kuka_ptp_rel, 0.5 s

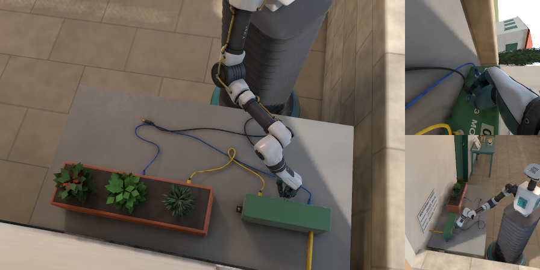R joints 9 28 85 31 -44 -55, 532 -446 863, 37 -46 -81, 78 62 0, 3, tips 16 35 124, 16 60 125, 7 45 63, -10 43 56, -22 41 51. Torso joints 429. Base. Camera 540 -789 2075, -30 20 -93, 64 77 -4

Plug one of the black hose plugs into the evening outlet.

PTP_REL {A1 0.67, A2 -0.11, A3 -1.32, A4 0.52, A5 0.46, A6 -0.92}
GRIP(0.3)
